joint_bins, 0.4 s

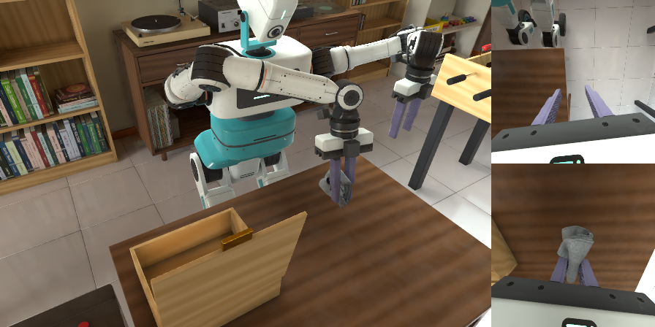R joints 124 0 -113 82 -67 73 -99, 495 38 103, 25 -3 -97, 13 99 0, 22. L joints 130 72 -105 115 -69 105 -123, 360 342 144, 0 0 -100, -22 98 0, 60. Torso joints 221. Base. Camera 996 -451 718, -72 32 -62, 40 92 0

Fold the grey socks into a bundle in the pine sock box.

132 128 125 128 132 126 126 26 128 128 128 128 128 128 128 119 128 128 128 128
